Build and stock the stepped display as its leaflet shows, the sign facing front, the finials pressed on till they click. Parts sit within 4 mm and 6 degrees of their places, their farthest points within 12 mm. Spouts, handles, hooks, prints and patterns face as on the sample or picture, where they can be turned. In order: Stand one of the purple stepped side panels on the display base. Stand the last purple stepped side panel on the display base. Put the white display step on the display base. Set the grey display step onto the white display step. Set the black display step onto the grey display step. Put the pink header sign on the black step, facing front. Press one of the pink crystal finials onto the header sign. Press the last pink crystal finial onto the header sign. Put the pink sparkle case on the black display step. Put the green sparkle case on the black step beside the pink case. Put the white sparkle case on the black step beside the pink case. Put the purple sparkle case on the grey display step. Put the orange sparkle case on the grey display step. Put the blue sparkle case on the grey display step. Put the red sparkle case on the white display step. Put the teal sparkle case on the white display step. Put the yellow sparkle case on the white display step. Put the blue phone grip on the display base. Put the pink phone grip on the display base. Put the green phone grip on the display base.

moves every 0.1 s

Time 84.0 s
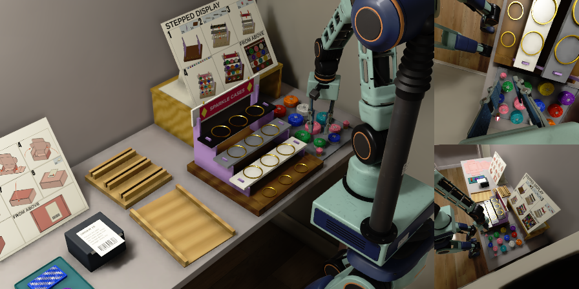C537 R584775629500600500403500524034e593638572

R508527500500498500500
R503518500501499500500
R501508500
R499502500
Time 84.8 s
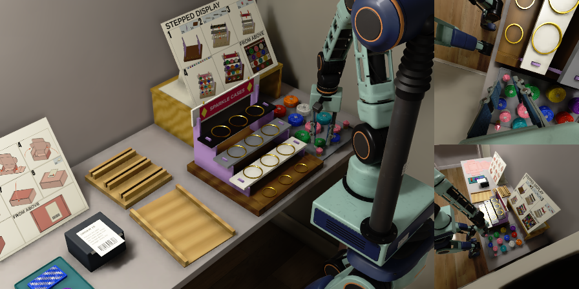C537 R586785629500600500402500522034e591642580

R500520499
R500521500
R500518500
R500512500
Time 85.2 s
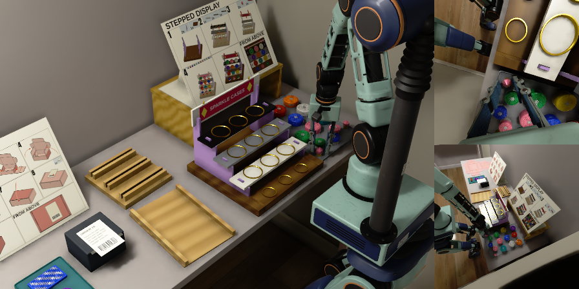C537 R586794628500600500402500522034e589646587

R500506500500500500500
hold
hold
R500500500500500500476
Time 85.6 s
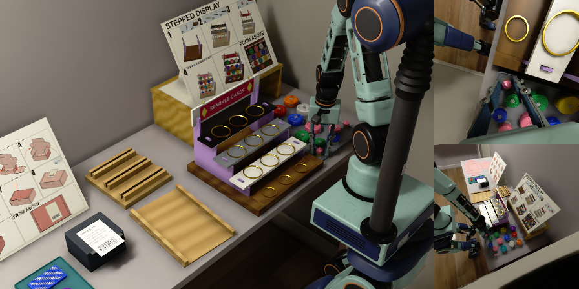C537 R586795628500600500402500522034e589647588

hold
hold
hold
hold
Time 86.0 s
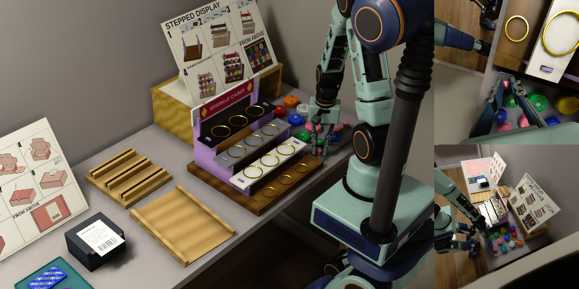C537 R586795628500600500402500522020e589647588

hold
hold
hold
R500491500
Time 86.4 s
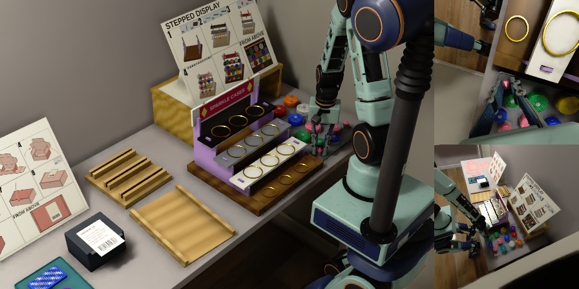C537 R586795628500600500402500522020e589647588

R499482500
R498475499
R495469499
R490461499500498500500
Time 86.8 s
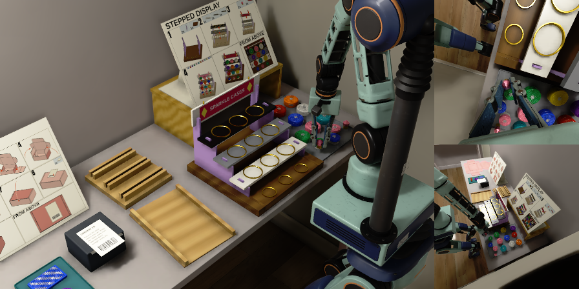C537 R585785628500600500402500522020e591641579

R483457498499497500500
R475458496499495500500
R468462496499494500500
R462466495499493500500
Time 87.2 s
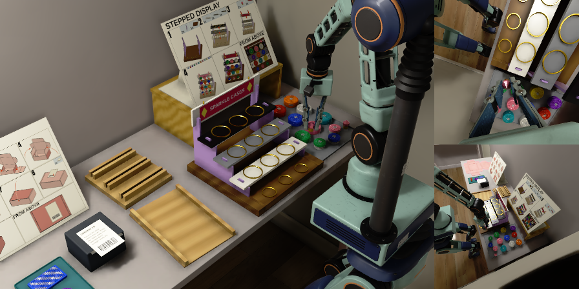C537 R577768627500600500401500516020e593636565

R459469495500492500500
R457471494500492500500
R457472494500492501500
R456473495499492501500
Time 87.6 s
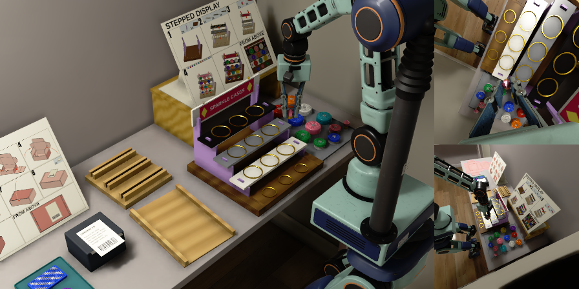C537 R556753625501600501400501503020e592635560

R457475495499492501500
R455477494500492500500
R454480494500491500500
R453481494500491501500
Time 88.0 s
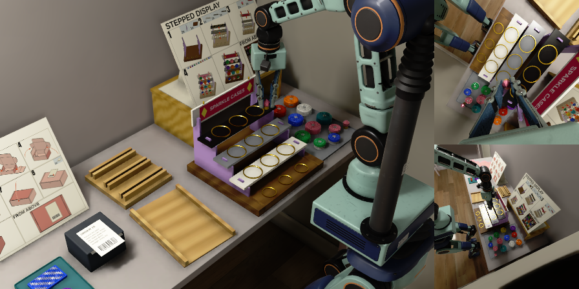C537 R539744623501600500400501493020e588636561

R452483494500491501500
R452485493500491500500
R451487493500491500500
R450489494500491501500
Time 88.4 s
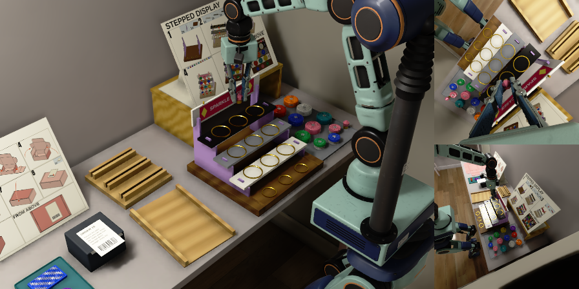C537 R515735620501600500403501477020e579639566

R452490494500491501500
R457492494500492501500
R462493495500493501500
R472495496500495501500
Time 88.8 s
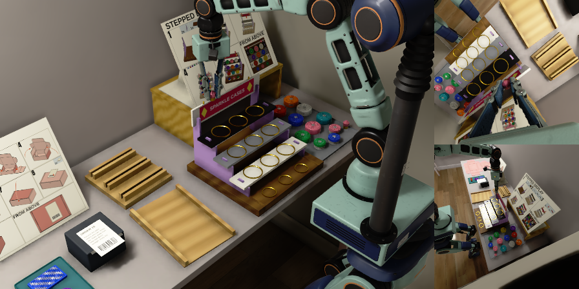C537 R496732618501600500406500465020e568645570

R482497498500497500500
R492498499500498501500
hold
R501500500
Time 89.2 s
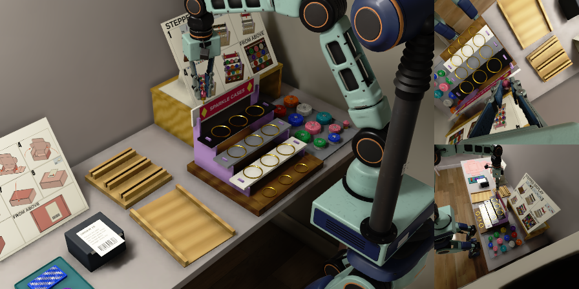C537 R491731618500600500407500462020e565647571

hold
hold
R500501500
R500503500500501499500
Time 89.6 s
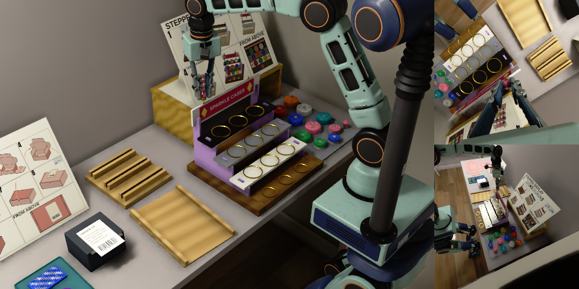C537 R491731618500600500407500463020e565647571

R500505500
R500506500
R501505500
R500505500
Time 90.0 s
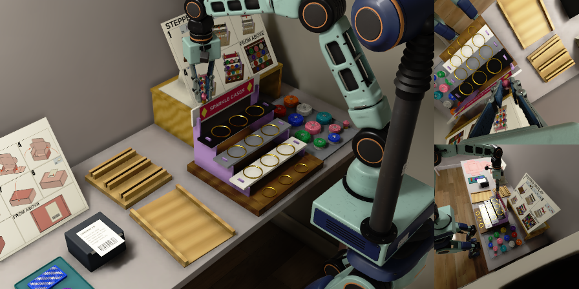C537 R491733618501600500407501463020e564647572

R500505500
R500505500
R501505500
R501506500
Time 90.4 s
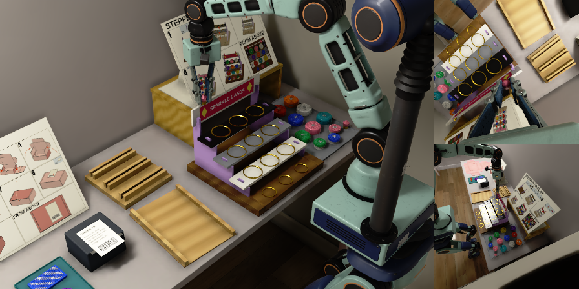C537 R491735618500600500407500463020e564647572

R500508500
R500510501
R500512500
R500514500
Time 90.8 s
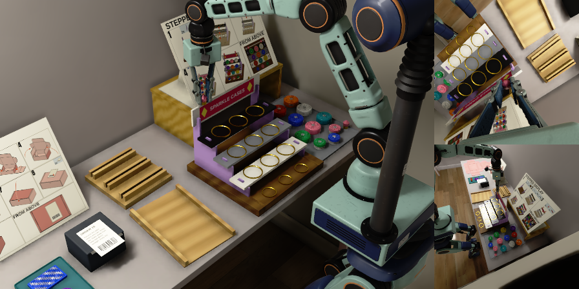C537 R491735618500600500407500463020e564647572

R500515500
hold
R499501501
hold
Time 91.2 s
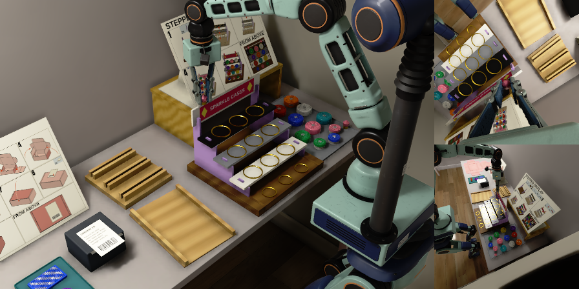C537 R491735618501600500407501463020e564647572

hold
hold
hold
hold
R500502500500500500511
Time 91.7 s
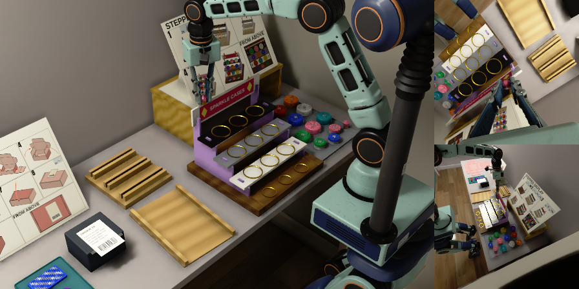C537 R491735618501600500407501463020e564648572

hold
hold
hold
R500499500
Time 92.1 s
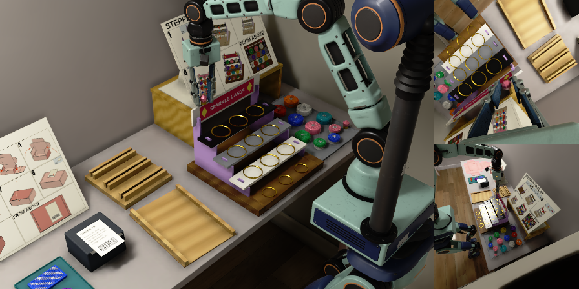C537 R491736618501600500407501463031e564648572

hold
hold
hold
R500492500
R500483500500500500503
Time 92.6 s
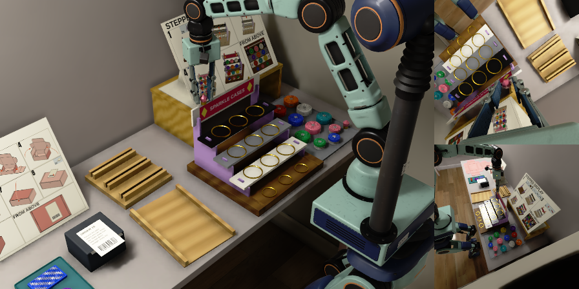C537 R491733618501600500407501463031e564647572

R501478500
R503479501500501500500
R511487505500504500500
R521496509501506500500
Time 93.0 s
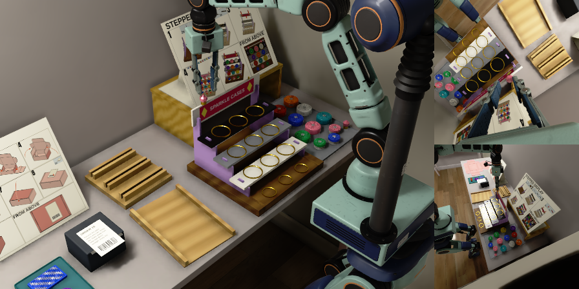C537 R495726619501600500406501467034e566646571

R532505514501509500500
R540509517501512500500
R547511520502514500500
R548511520502514500500
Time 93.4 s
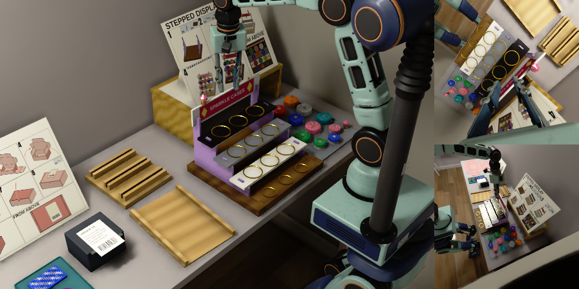C537 R513730626501600502401501484034e575641568

R549512520502514500500
R548512521502514500500
R549513521502514500500
R548514520501514500500
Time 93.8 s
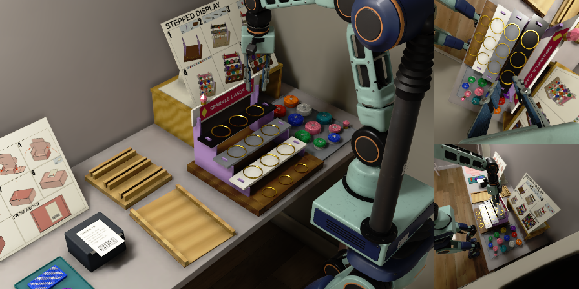C537 R535735635501600505400500505034e584638565

R547516520501514499500
R547518520502514499500
R547519520502514499500
R547520519502513499500
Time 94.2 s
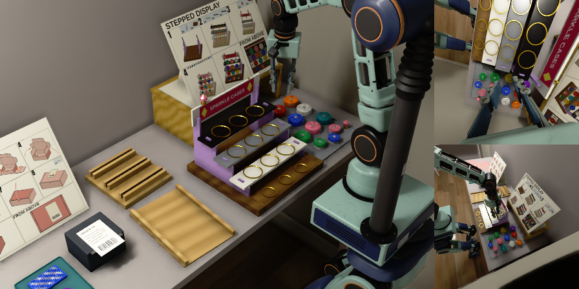C537 R556744643502600506404501527034e588637566

R545522519502513499500
R544523519502513499500
R544525519502513499500
R543526518502513499500
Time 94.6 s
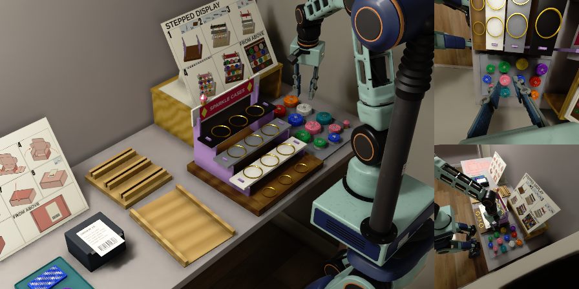C537 R575754651505600508411501545034e589639571

R543527518502513499500
R543527518502512499500
R543527518502512499500
R543528518502513499500
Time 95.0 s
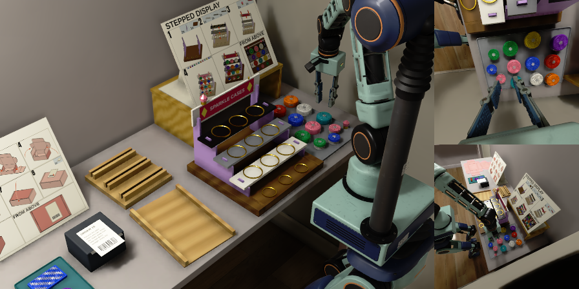C537 R595767658507599509421500561034e590642581

R542527518502512498500
R542527517502512498500
R537526515502510499500
R529525513501508499500
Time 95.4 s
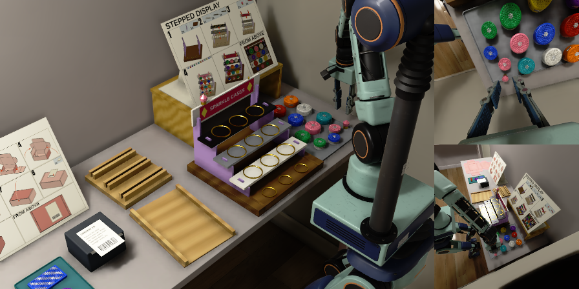C537 R612779665510599509432500574034e592649593

R517522508501505499500
R507517503
R502509500501501500500
hold
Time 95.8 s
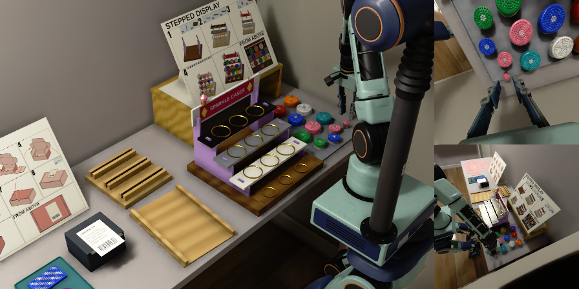C537 R615785667511599509435500576034e593653599

hold
hold
hold
R500507500500498500500
R500514500500497500500
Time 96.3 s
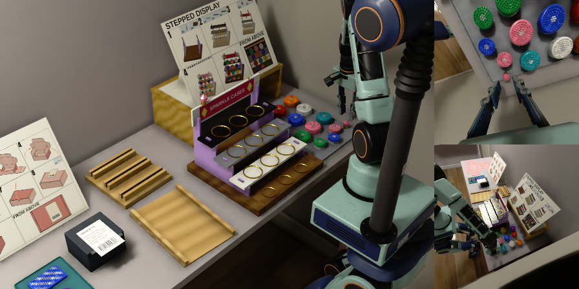C537 R615786667511599510434500575034e593654599

R500519500
R500519500
R500516500
R500512500
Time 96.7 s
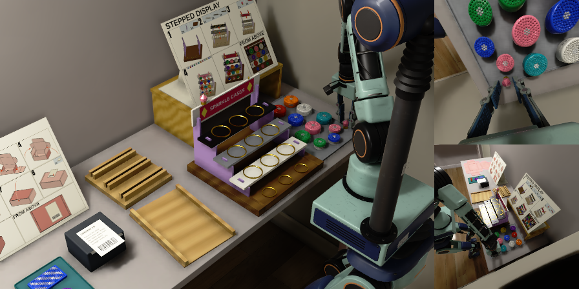C537 R615794667511599510433500574034e593657604

R500506500
hold
R500500500
R500500500500500500476
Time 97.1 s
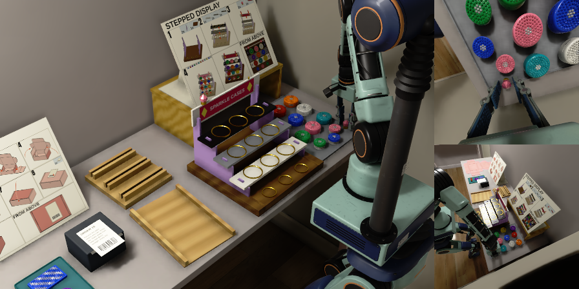C537 R615795667510599510433500574034e593658605

hold
hold
hold
hold
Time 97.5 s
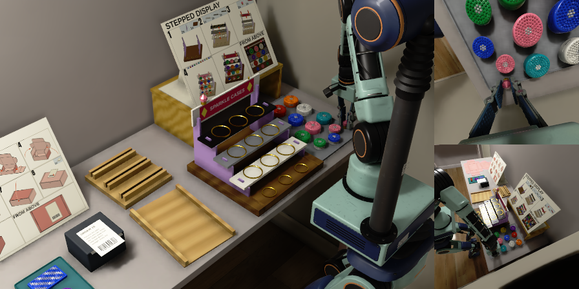C537 R615795667511599510433500574020e593658605

hold
hold
hold
R500492500
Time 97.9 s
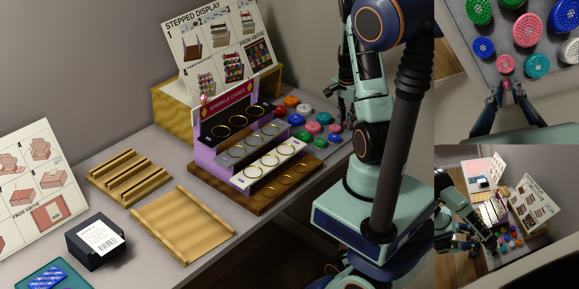C537 R615795667511599510433500574020e593658605

R499483500500499500500
R493476498500497500500
R486472497499495500500
R477468496499491500500
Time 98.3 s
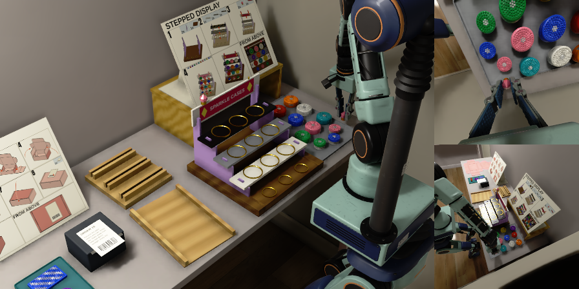C537 R611784666510599510429500570020e592653598

R469466495500487500500
R465465493500486500500
R464465493499486500500
R463464494499485500500
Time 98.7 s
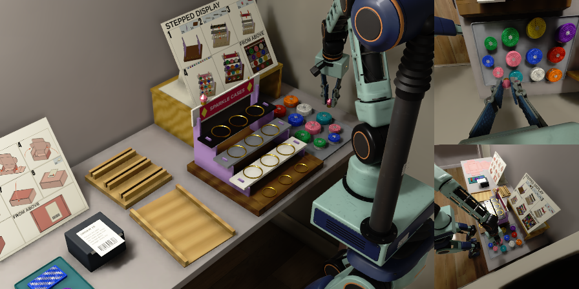C537 R595768663508599512416500553020e590645586

R463465494499485500500
R463467494500485500500
R462468494500485501500
R460469493499484501500
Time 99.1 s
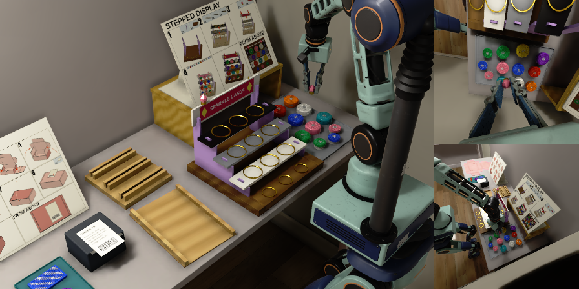C537 R579753661505599514405500533020e589641577

R459470493499483500500
R457471493500483500500
R457473492500483500500
R457475492500482501500
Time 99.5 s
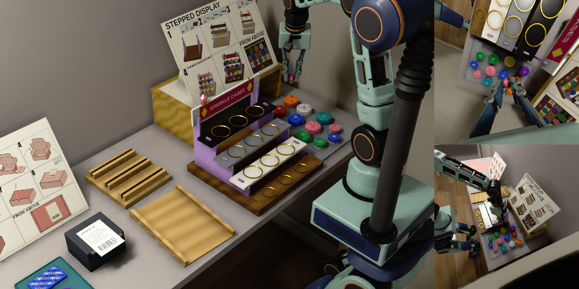C537 R560741658502599514400501507020e588639572

R456477492500482501500
R456479493499482500500
R456481493499482500500
R458483493500483500500
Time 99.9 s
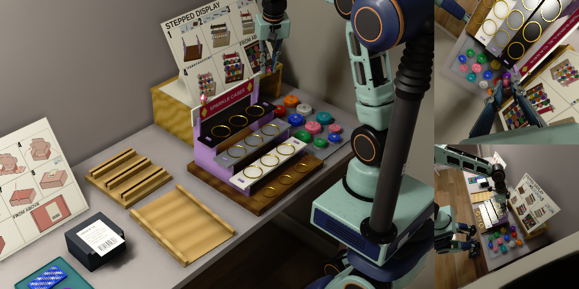C537 R541732655498599514402501480020e585639571

R461484492500485501500
R469490494500488501500
R477497497500490501500
R487505498500494500500
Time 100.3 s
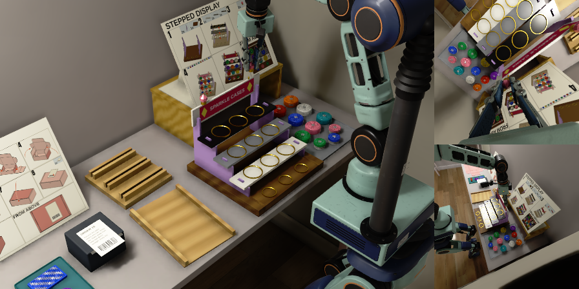C537 R528728653495599513407500463020e581641573

R494511499
R498509499500499501500
R500503500
hold
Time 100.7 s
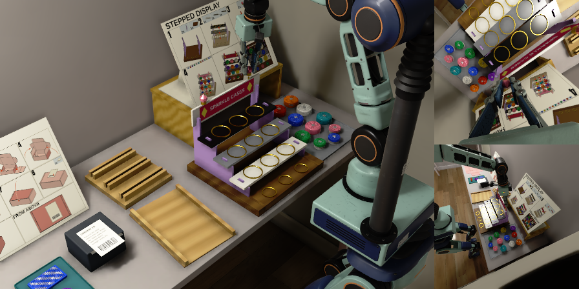C537 R528731653494599513408500462020e581641574

hold
hold
R500501499500501499500
R500503499
R500505499500501500500
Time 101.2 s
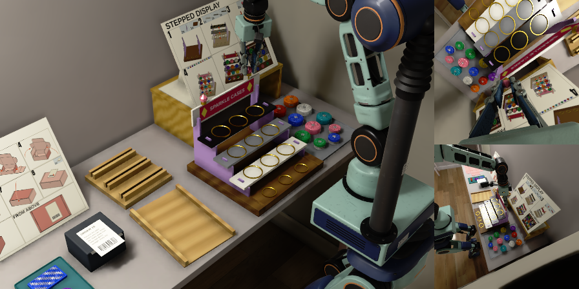C537 R527732653495599513407500462020e580641574

R501506499
R500505499
R500505500
R500506500
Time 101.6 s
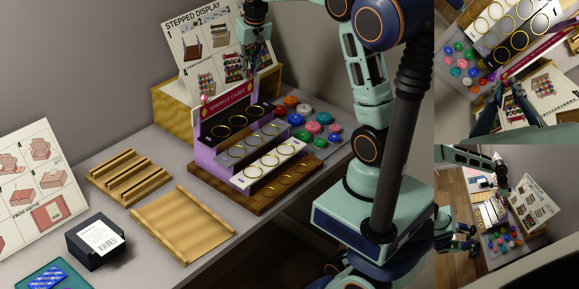C537 R528734652495599513407500463020e580642574

R500506500
R500506500
R500508500
R500511500
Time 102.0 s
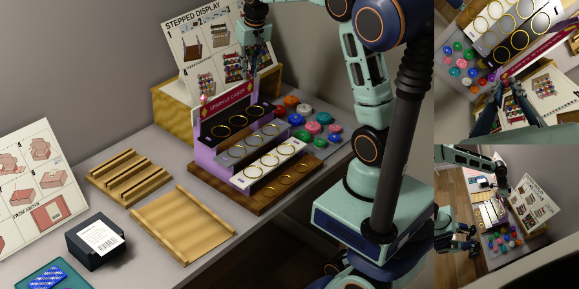C537 R528735652494599514407500463020e580642574

R500513500
R500515500
hold
R499501502500500500500
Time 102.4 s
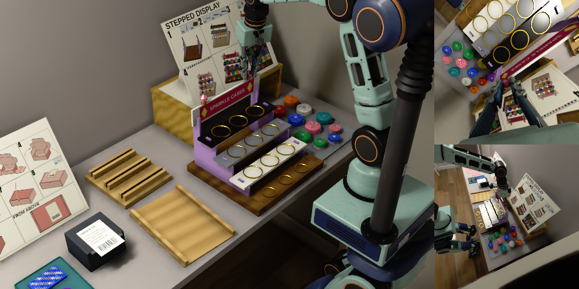C537 R528735652494599514407500463020e580642574

R499501501499500499500
hold
hold
R500502500
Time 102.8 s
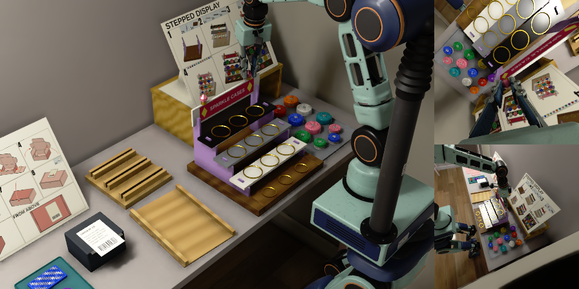C537 R528735653495599513407500463020e580642574

hold
R500500500
hold
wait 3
R500500500500500500511
